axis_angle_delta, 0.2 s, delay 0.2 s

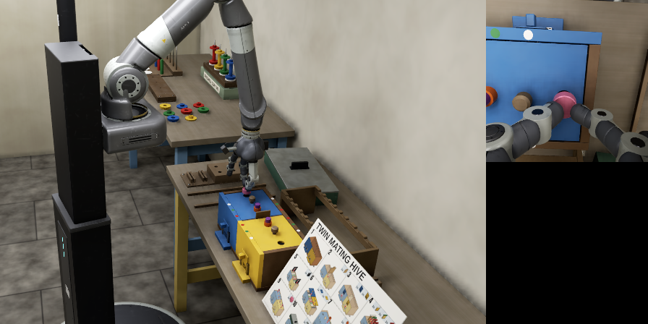R 439 -113 184, 0 0 -100, 17 98 0, 6, tips 0 -16 176, 30 95 176, 0 14 179, -30 94 176. Base. Camera -470 -1529 1083, 48 76 -44, 86 -50 6

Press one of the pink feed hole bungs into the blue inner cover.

position: 0.0 0.0 -0.2; rotation: -0.95 0.19 -0.24 0.1; gripper: 0.0; thumb: 0.0 2.2 -1.1; index: 0.0 0.0 0.0; middle: 0.0 -3.5 -2.0; ring: 0.0 0.0 0.0
base: 0.0 0.0 0.0
